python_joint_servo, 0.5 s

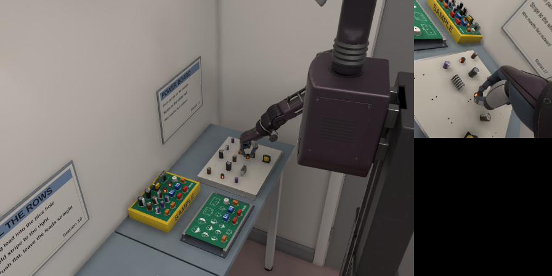R joints -24 63 -18 101 31 -22 29, 331 -353 869, 0 0 -100, 99 16 0, 3, tips 13 28 104, 14 49 105, 5 38 52, -8 35 47, -18 35 43. Torso joints 839. Base. Camera 63 790 1792, 29 -76 -59, -94 -33 -3
arm.servo_j([-0.418, 1.107, -0.313, 1.765, 0.533, -0.383, 0.512])
arm.gripper.move(0.003)
arm.move_thumb(0.013, 0.028, 0.104)
arm.move_index(0.014, 0.049, 0.105)
arm.move_middle(0.005, 0.038, 0.052)
arm.move_ring(-0.008, 0.035, 0.047)
arm.move_little(-0.018, 0.035, 0.043)
torso.move(0.839)
base.move(0.000, 0.000, 0.000)

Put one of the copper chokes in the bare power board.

arm.servo_j([0.065, 1.207, -0.878, 1.848, 0.894, -0.342, -0.016])
arm.gripper.move(0.000)
arm.move_thumb(0.015, 0.039, 0.101)
arm.move_index(0.015, 0.039, 0.102)
arm.move_little(-0.018, 0.035, 0.042)
